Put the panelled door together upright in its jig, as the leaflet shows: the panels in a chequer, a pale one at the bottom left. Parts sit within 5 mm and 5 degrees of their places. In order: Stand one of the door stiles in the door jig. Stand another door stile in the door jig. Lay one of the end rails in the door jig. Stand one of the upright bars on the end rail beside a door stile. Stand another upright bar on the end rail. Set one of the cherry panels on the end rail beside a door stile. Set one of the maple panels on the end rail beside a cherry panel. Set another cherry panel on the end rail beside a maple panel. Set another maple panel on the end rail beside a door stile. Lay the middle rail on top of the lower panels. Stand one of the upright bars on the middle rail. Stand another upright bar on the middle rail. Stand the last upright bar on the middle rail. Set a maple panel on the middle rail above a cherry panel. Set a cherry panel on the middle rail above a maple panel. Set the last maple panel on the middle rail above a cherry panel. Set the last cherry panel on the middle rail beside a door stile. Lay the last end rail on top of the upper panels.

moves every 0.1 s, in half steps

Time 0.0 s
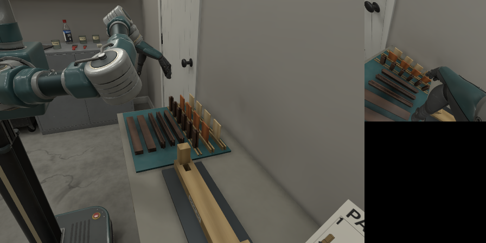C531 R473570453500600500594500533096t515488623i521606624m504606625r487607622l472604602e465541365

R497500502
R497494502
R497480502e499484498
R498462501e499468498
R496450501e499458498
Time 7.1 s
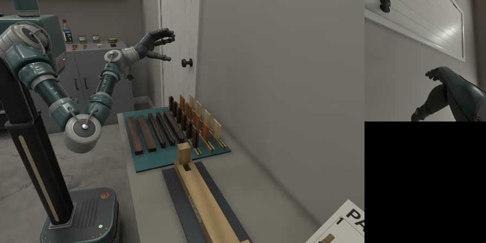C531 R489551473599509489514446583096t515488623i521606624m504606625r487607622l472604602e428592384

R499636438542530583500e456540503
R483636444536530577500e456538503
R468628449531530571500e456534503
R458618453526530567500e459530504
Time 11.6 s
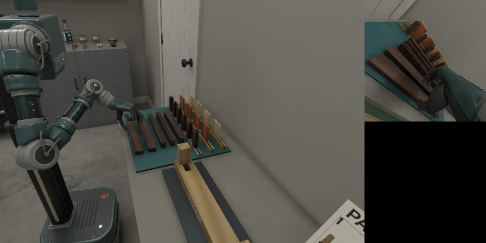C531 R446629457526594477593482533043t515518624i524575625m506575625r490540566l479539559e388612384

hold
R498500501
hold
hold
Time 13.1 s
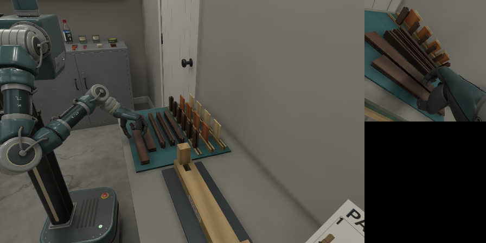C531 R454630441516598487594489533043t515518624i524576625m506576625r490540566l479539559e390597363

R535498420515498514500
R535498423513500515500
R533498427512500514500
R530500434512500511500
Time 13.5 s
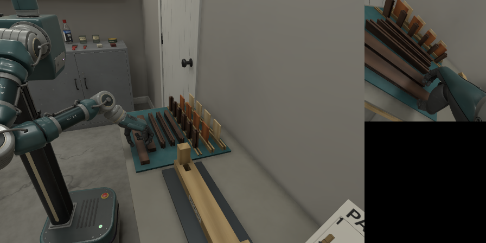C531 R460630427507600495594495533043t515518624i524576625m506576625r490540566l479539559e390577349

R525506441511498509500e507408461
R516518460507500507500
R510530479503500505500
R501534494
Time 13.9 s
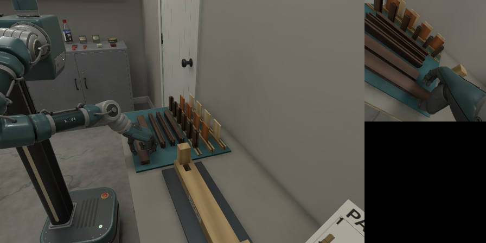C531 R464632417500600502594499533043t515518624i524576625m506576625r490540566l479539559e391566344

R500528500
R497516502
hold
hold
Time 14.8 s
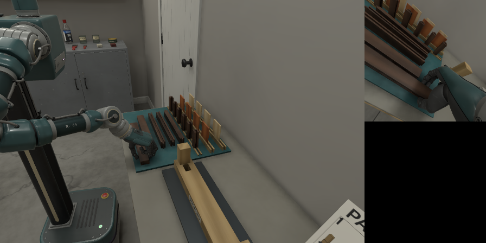C531 R465637417500600502594500533033t515522624i524570625m506570625r490540566l479539559e390569345

Ri500495500m500495500
Rt500499500i500495500m500499500
R498500501t500507499i499497499m500497499
Rt501516496i499495498m500494497r500500497l500500497
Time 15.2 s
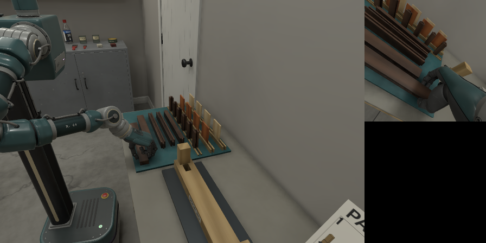C531 R465637417500600502594500533031t515522624i524567625m506568625r490540566l479539559e390569345

Rt502522494i499493497m499491496
Rt502520495i499492498r500500497
R495500503i499490498m499490497r500500497l501500498
R489500502500502500500m500490497l501501498
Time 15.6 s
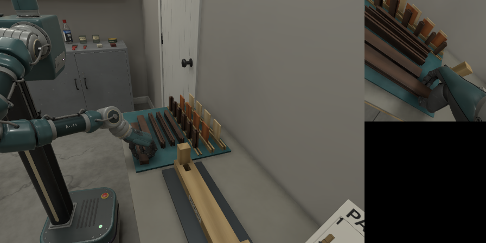C531 R464637417500600502594500533027t515525624i524567625m506567625r490540561l479540556e390569345

R484500501500506500500r500500497l501501498
R480500499500508500500r500500497l500500498
R479500497500510500500
R478500496500510500500r500501498l500500498
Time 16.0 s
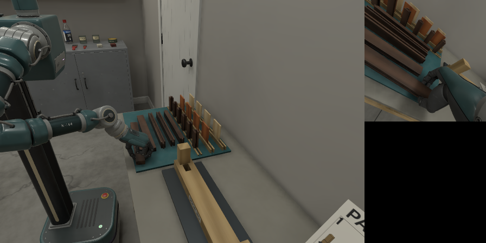C531 R461637416500600502596499528027t515525624i524567625m506567625r491540559l479540553e388569345

R478500496498508501500
R481502496498506501500
Rr499501499l500501499
R493502500500502500500
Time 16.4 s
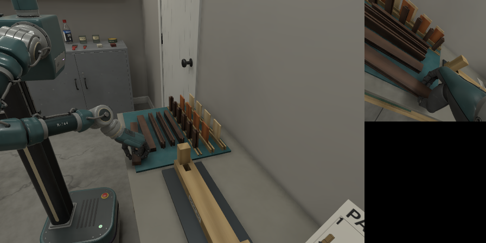C531 R458637415500600502597500524027t516525624i524567625m506567625r490541557l479541552e386568344

hold
Rr500501499l500501499
R498502501
Rt500514497i499493498m500493498
Rt500505499i500498499m500498499
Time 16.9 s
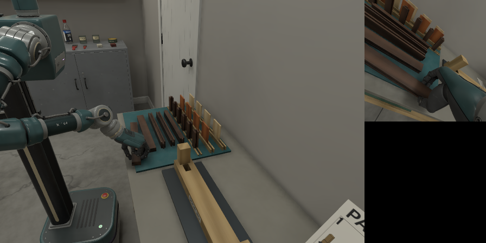C531 R458637415500600502597500524028t515525624i524567625m507567625r490542556l478542551e386567344

R497500499t500499500i500501500m500501500r500499501l500499501
R497490499t500499500i500501500m500501500
R499476503t500498500i500502500m500502500
R496460512496502498500t500498500i500502500m500502500
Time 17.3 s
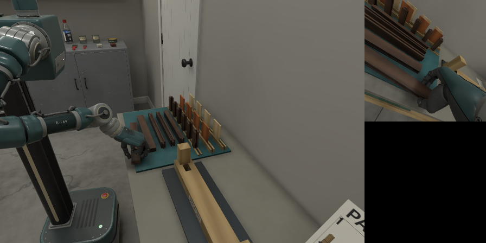C531 R458635415500600502597500524033t515522624i524570625m507570625r490541557l478541552e386566343

R491456526494502495500t500495500i500506500m500506500r500500501l501500501
R484470547488502489500r500499504l501499504
R480488567482500484500t500498500
R476500582478500481500r500501505l500499502
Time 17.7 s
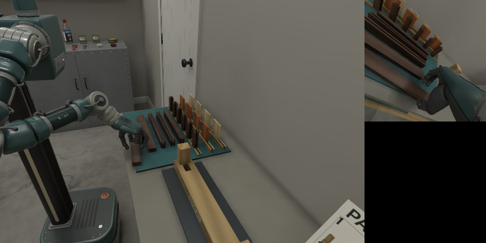C531 R455630424508599492597494523042t515518624i524575625m507575625r490540561l479540555e386576348

R477502583478502481500r500501504l500500502
R476502579480502482500r500500504
R479500572482502484500r500499503l500500502
R482500556484500487500l500500502
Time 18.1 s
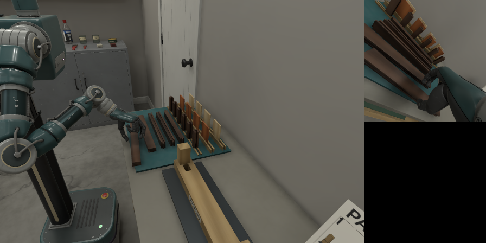C531 R452629439520596479596485523042t515519624i524575625m507575625r490540566l478540557e386599365

R488502540489500491500
R492502520494500495500
hold
Rl501499501
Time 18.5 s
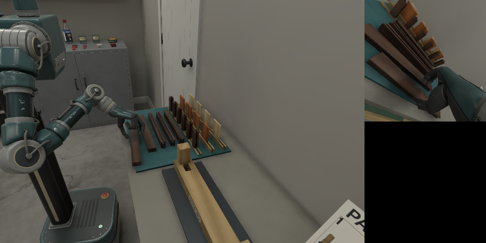C531 R451630442523594475596483524042t515519624i524575625m507575625r490540566l478540559e386605372

hold
hold
R498510501
R497522502
R497532502e493496493
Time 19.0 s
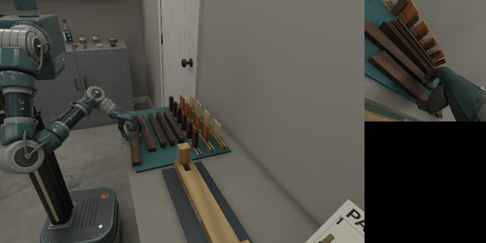C531 R451632442523594476596483524042t515519624i524575625m507575625r490540566l479539559e386605372

R496532501500502500500e493496493
R494522499499502503500
R490510500499500506500
R488502501497500507500
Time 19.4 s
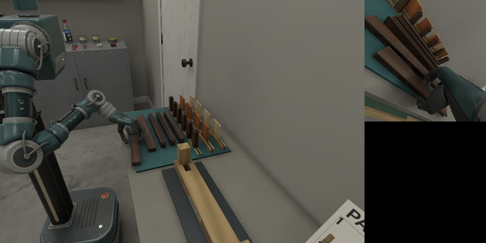C531 R450636442521595475596485523042t515519624i524575625m507576625r490540566l479539559e385605371

R490500500497500507500
R491500501498500508500
R493500500498500508500
R496500501498500508500
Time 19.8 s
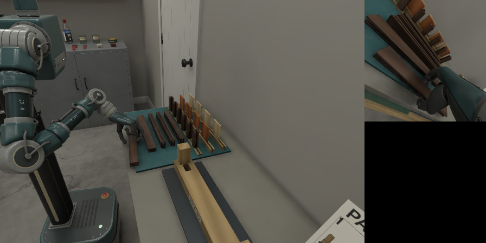C531 R448637441515595474597491523042t515519624i524576625m507576625r490540566l479539559e385605372

R497502502498500508500
R498500501498500508500
R501500502497500507500
R502500503499500506500
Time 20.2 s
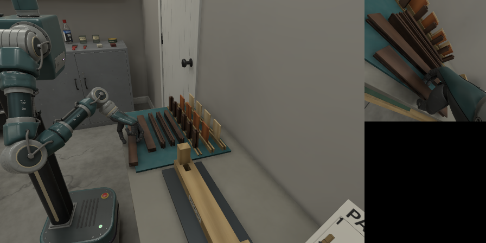C531 R448637441510596472597496524042t515519624i524576625m507575625r490540566l479539559e387606373

R502500503499500506500
R501500502499500506500
hold
hold
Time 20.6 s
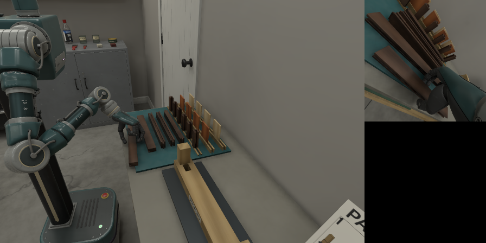C531 R448637442508596472597499524042t515519624i524576625m507575625r490540566l479539559e388606374

hold
Rt500504500i500495500m500495500
hold
Rt500504500i500495500m500495500
Rt500503500i500495500m500495500
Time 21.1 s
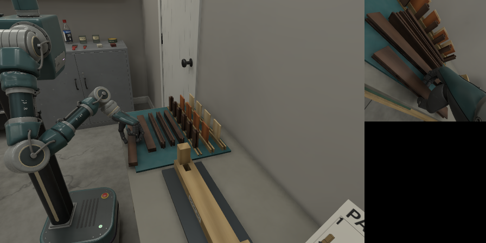C531 R448637442508596472597499524034t516522624i524571625m507571625r490540566l479539559e388606374

Rt499503500i500495500m500495500
Rt500499500i499500500m500499500
Rt500507499i499498499m500498499r500500499l500500499
Rt501516496i499494498m499495497r500500497l500500497
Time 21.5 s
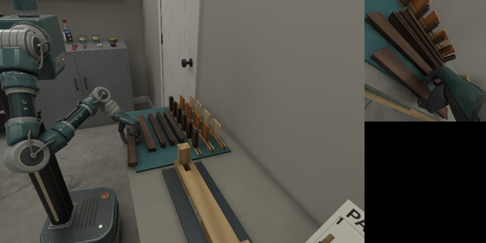C531 R448637441508596472597499524031t515522624i523569625m507569625r490540566l479539559e388606374

Rt502521495i499491498m499492497
Rt501518495i499491498m499491497r500500497l501500497
R499492503i499490498m500490497r500500497
R499480503r500500497l501501498
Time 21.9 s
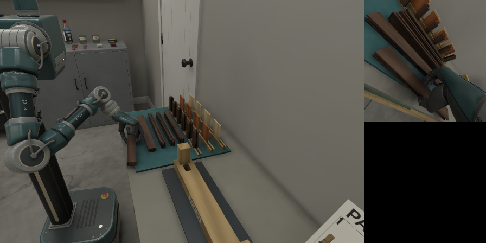C531 R448636442508596472597499524027t515526624i523568625m506568625r490540562l479539555e389606374

R501460502500502500500r500500497l500501498
R504440499r500500497l500500498
R522428490502508499500l500500498
R549426479504514495500i499490497r500501498l500501498
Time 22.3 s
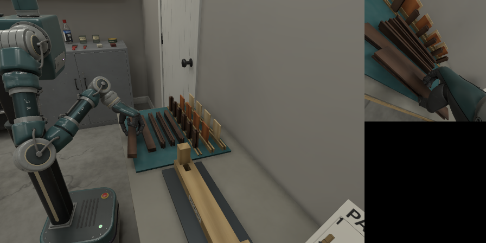C531 R450627441507596472598499522027t515526624i524568625m506568625r491540559l479540553e393606376

R572432468507520493500e547486502
R587438460509524492500e548484499
R591442452510528490500r499501499l500501499e543484500
R592444450512528489500e539486500
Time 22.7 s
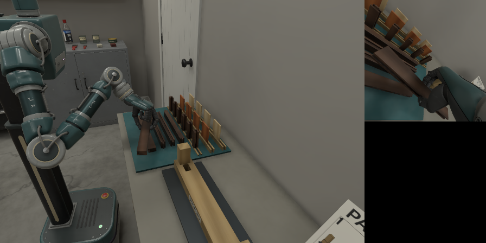C531 R469613432508597478600492503027t515525624i524567625m506568625r490541557l478541551e402604377

R591446445514528488500
R590450441514528485500r500501499
R588454437514528485500
R585456433514528485500
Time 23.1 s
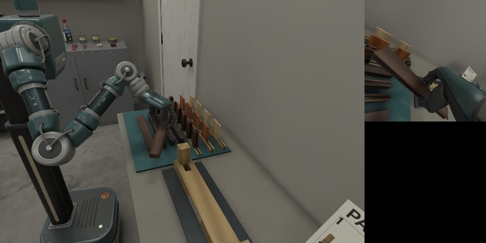C531 R486605422512598485598486485027t515525624i524567625m506568625r490542556l478542551e409601377

R582456429517530486500
R582458425519530485500
R577462421520530484500
R575464418519528482500e518484495
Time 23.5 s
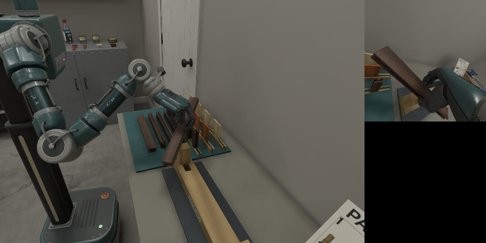C531 R503597407519598494591480463027t515525624i524567625m506568625r490542556l478542551e414599378

R570464414521530481500
R567466411521530481500
R562468409523530480500
R556472408521528478500
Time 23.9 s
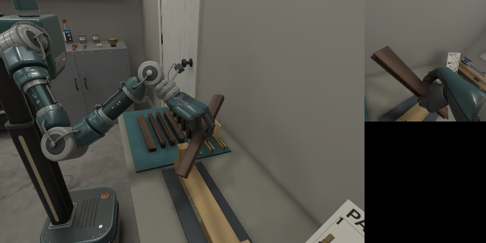C531 R520590387532594506577477440027t515525624i524567625m506568625r490542556l478542551e418596378

R551474407521528478500
R546478408521528478500t502518496r500501499
R541480407523528477500
R535486409523526477500e511490498
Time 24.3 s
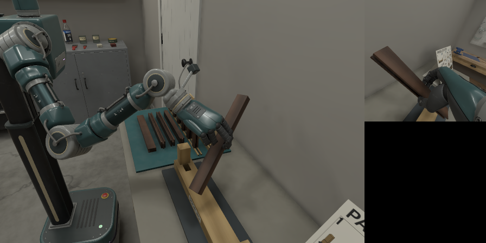C531 R530586368547587513561479424027t515525624i524567625m506568625r490543556l478542551e421594379

R529488408523526477500e509490496
R525492408523526477500e511490498
R520496409525526476500
R517498408524524474500
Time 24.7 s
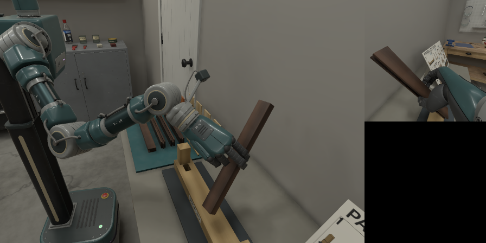C531 R536584349563576518543485411027t515525624i524567625m506568625r490543556l478542551e423592378

R515504412520522476500
R517512415520522479500
R519522432514516485500
R519534453509510492500
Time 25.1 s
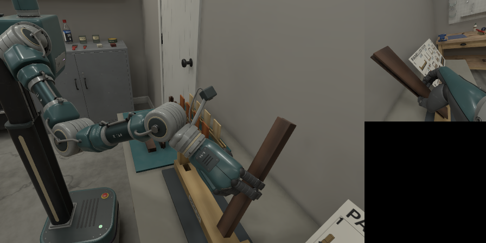C531 R541587333574565518531492405027t515525624i524567625m506568625r490543556l478542551e426590379

R517534472
R513530484t503518495
R507516493
R501508497
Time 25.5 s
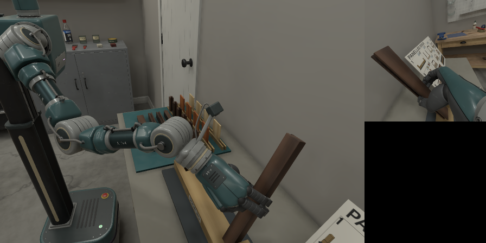C531 R544593330574565518530493405027t516525624i524567625m506568625r490543556l478542551e428588379

hold
hold
R497496502
hold
hold
R497496502
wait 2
R498502497495506496500
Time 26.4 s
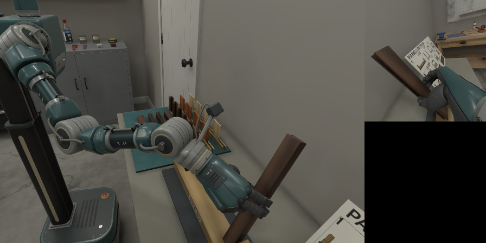C531 R544593329574565518530492405027t516525624i524567625m506568625r490543556l478542551e428588379

R499506491491510494500
R497512492
R495508493
R495508496
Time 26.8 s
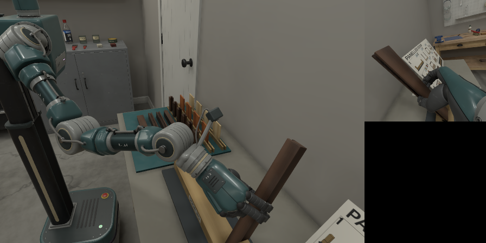C531 R544595327576563512525488404027t516525624i524567625m506567625r490543556l478542551e428589380

R496504501
R501504504
R505502507
R509502506
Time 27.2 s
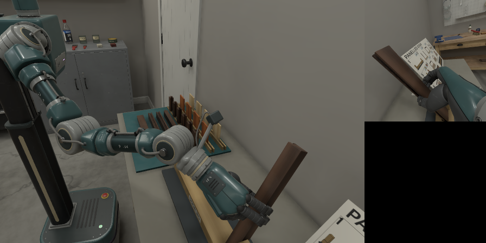C531 R545596327577563512525488404027t516525624i524567625m506567625r490543556l478542551e428589381

R509502506
R506502505501500497500
R499500503501500494500
R487496499503500491500
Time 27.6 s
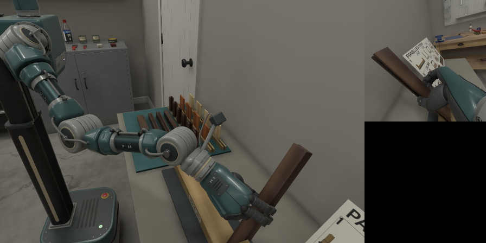C531 R547597328577562512525488404027t516525624i524567625m506567625r490543556l478542551e429589381

R478494496506500484500
R470492491509498477500
R465494488511498473500
R460496484512498472500
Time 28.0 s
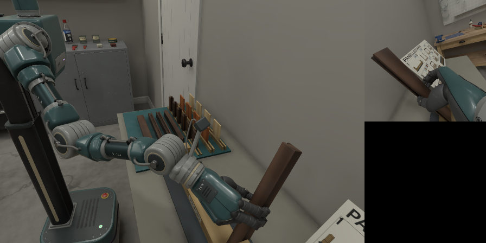C531 R542596326585550516524490403027t516525624i524567625m506567625r490543556l478542551e423594380

R461502485512498475500t500518495
R464506486511498478500
R468512488510498483500
R476516490508498490500
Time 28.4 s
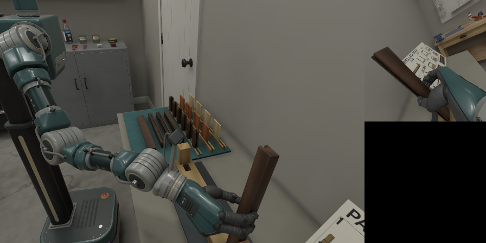C531 R535597323591535521525495403027t516525624i524567625m506567625r490543556l478542551e415598378

R483512492505496494500e478494474
R491506497e486492480
Re495494489
hold
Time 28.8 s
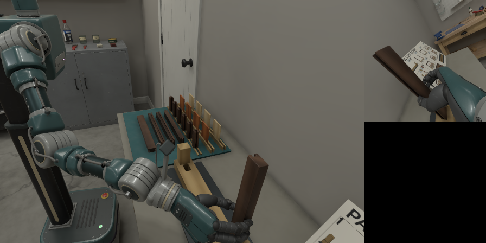C531 R534599322592532524526497404027t516525624i524567625m506567625r490543556l478542551e412598375

hold
R498496504
hold
R498496504
hold
R498498504
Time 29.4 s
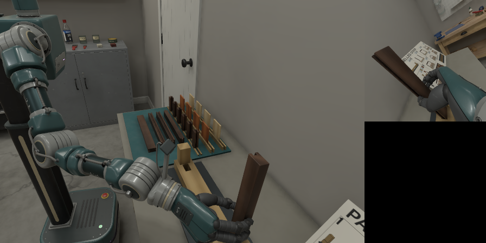C531 R534599322592532524526497404027t516525624i524567625m506567625r490543556l478542551e412598375

R498498504
hold
hold
R494502502501500497500
R490510500502498496500
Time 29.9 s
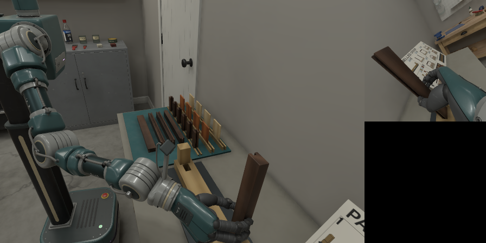C531 R534599322592531524526497404027t515525624i524567625m506567625r490543556l478542551e412598375

R488518496503498493500
R489518495503498493500
R492514498
R493508500
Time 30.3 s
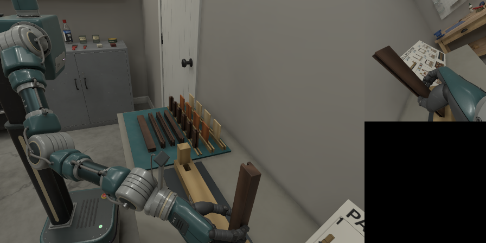C531 R532603321592528526527498404027t515525624i524567625m506567625r490543556l478542551e409598373

hold
R498500504
hold
hold
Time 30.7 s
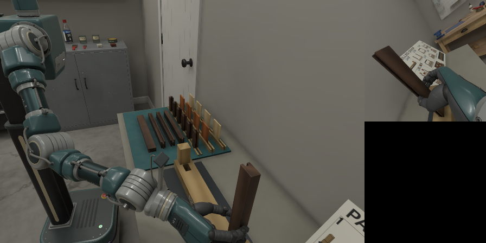C531 R532603321592528526527498404027t516525624i524567625m506567625r490543556l478542551e409598373

R497498502
Rt500509498i499495499m500496499
Rt499500500i500499500m500499500
Rt500499500i500501500m500501500
Rt500499500i500502500m500502500
Rt500499500i500502500m500502500
Rt500498500i500503500m500503500
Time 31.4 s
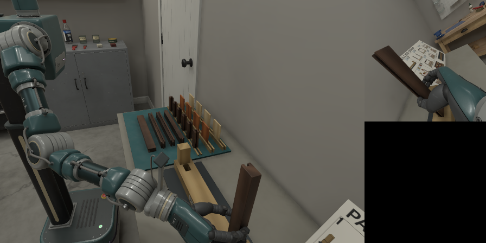C531 R532604321592528526527498404032t516522624i524570625m507570625r490543556l478542551e409598373

R498498504502500499500t500491500i500508500m500509500r500499504l500499503
Rt499492500
Rt499495500r500498507l501498506
Ri500502500r500499504
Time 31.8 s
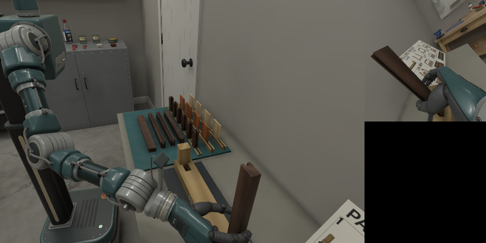C531 R532604321593528526527498404048t515515624i524578625m507578625r490541562l479540556e409598373

Rr500500504l500500503
Rr500500502l500500502
Rr500500502l500500502
Rr500500502
Rr500500502
Rr500499501
hold
R494496502t500503500i500497500m500497500
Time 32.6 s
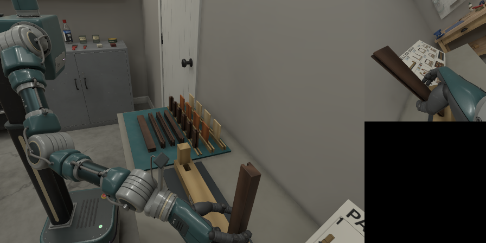C531 R532604321593528526527498404048t515515624i524578625m507579625r490540566l479540559e409598373

R484492499t500504500i500498500m500498500
R472488495t501510499i500495500m500495499r500501498l500500499
R456480489t500502500i500499500m500499500r499500500l500499500
R446472488498500501500t500499500r500500501
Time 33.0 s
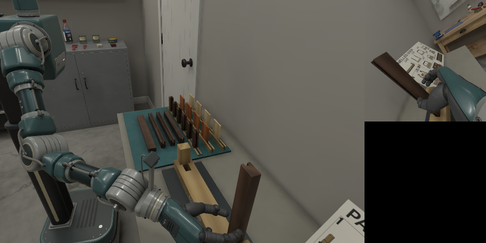C531 R526601319593528526527498404039t515521624i524574625m507575625r490540565l478539559e405599372

R445458504495496503500r500500501
R455444526492490506500i500501500
R477432552487484509500e468488474
R499426573485480513500e488480472
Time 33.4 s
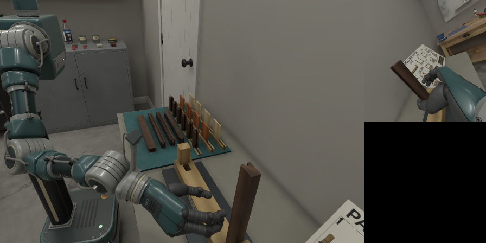C531 R519592323590533529533494406042t515519624i524575625m507575625r490540566l478539559e396600369

R513422586484478516500e502474472
R514420592484478516500e511468470
R513418593483478514500
R508424596483476514500
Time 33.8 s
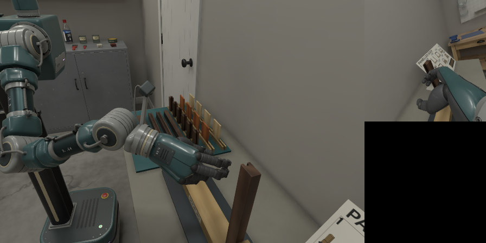C531 R521578341581546537547488412042t515519624i524575625m507575625r490540566l478539559e398595364

R503430600481474515500
R499438605480474514500
R494446608480474514500
R491452610480472514500e520450472
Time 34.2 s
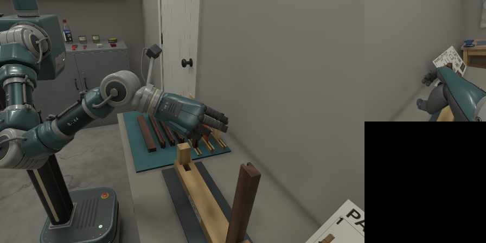C531 R521566362569559543562482424042t515519624i524576625m507575625r490540566l478539559e402587359

R486460614479470515500
R480468616479470515500
R475478616479470515500
R470486615479470512500
